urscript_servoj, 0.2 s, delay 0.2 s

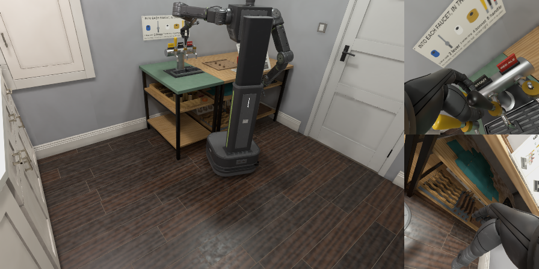R joints -40 13 0 84 0 -12 -1, 163 -299 660, -7 -19 -98, 99 13 -10, 81, tips 13 -10 103, 18 89 104, 3 90 105, -11 90 102, -24 88 86. L joints 99 62 -112 102 53 -64 81, 568 348 1085, 0 0 -100, -89 -46 0, 37, tips 13 -15 105, 19 -64 105, 5 -64 105, -8 -34 56, -18 -33 50. Torso joints 862. Base. Camera -1662 829 1515, 80 -25 -55, -27 -96 5
servoj([-0.6966, 0.2244, -0.0004, 1.4594, 0.0076, -0.2017, -0.0141]) # right
rq_move(0) # right
set_thumb([0.013, -0.010, 0.103]) # right
set_index([0.018, 0.089, 0.104]) # right
set_middle([0.003, 0.090, 0.105]) # right
set_ring([-0.011, 0.090, 0.102]) # right
set_little([-0.024, 0.088, 0.086]) # right
servoj([1.7221, 1.0809, -1.9579, 1.7796, 0.9220, -1.1164, 1.4093]) # left
rq_move(139) # left
set_thumb([0.013, -0.015, 0.105]) # left
set_index([0.019, -0.064, 0.105]) # left
set_middle([0.005, -0.064, 0.105]) # left
set_ring([-0.008, -0.034, 0.056]) # left
set_little([-0.018, -0.033, 0.050]) # left
set_torso([0.862])
set_base([0.000, 0.000, 0.0000])

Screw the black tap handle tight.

servoj([1.7202, 1.0744, -1.9552, 1.7834, 0.9206, -1.1237, 1.4172]) # left
rq_move(178) # left
set_thumb([0.013, -0.022, 0.105]) # left
set_index([0.019, -0.058, 0.105]) # left
set_middle([0.005, -0.057, 0.105]) # left
